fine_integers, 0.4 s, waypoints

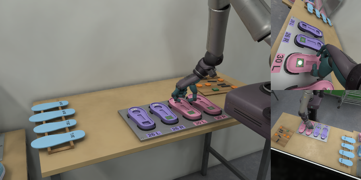R 401 150 53, 0 0 -100, 41 91 0, 18, tips 17 24 106, 17 70 107, 6 44 74, -10 40 66, -22 39 59. Base. Camera -457 739 555, 85 -35 -40, -38 -92 -1
40068,14964,5258,-6510,-30698,8,1827,1698,2389,10626,1685,7035,10744,593,4397,7400,-977,4045,6637,-2151,3916,5943,0,0,0

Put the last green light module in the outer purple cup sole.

45997,2488,5206,-14161,-28022,18,1845,1662,2409,10620,1693,7005,10725,593,4404,7344,-978,4046,6645,-2124,3922,5876,-17,-2,0
